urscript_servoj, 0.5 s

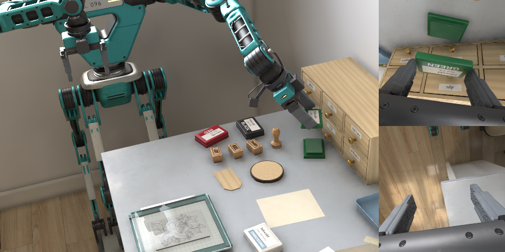R joints 106 31 -86 108 -73 97 -101, 384 -83 235, 0 0 -100, 0 100 0, 94. L joints 94 26 -121 33 77 -68 82, 671 461 118, 24 57 -78, -92 39 0, 83. Torso joints 117. Camera 1862 -111 957, -82 17 -54, 26 96 -10
servoj([1.8456, 0.5412, -1.4954, 1.8924, -1.2768, 1.6981, -1.7615]) # right
rq_move(0) # right
servoj([1.6419, 0.4521, -2.1034, 0.5839, 1.3503, -1.1939, 1.4392]) # left
rq_move(30) # left
set_torso([0.117])

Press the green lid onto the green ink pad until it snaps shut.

servoj([1.8495, 0.5409, -1.4971, 1.8924, -1.2735, 1.6974, -1.7611]) # right
servoj([1.6483, 0.4522, -2.1195, 0.5887, 1.3634, -1.1911, 1.4421]) # left
rq_move(77) # left
set_torso([0.068])
